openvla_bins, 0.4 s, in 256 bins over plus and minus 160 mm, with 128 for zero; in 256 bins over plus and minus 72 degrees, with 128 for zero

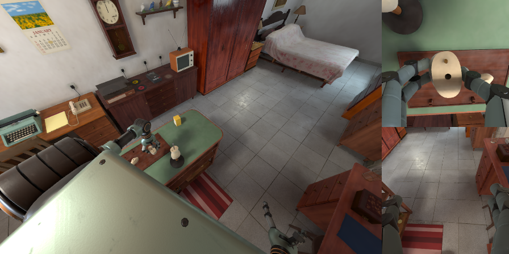R 384 386 533, 59 -20 78, 73 55 -41, 126, tips 0 -75 146, 12 74 147, -12 74 147. L -263 156 873, 3 70 71, -80 45 -41, 36, tips 0 26 145, 12 -28 147, -12 -26 147. Base. Head 30 52. Camera 941, -1 -62 -78

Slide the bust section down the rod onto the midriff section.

128 128 128 128 128 128 255 128 128 128 128 128 128 128 128 128 166 93 89 128 99 91 43 128 128 128 128 128 128 128 128 128 128 128 128 128 128
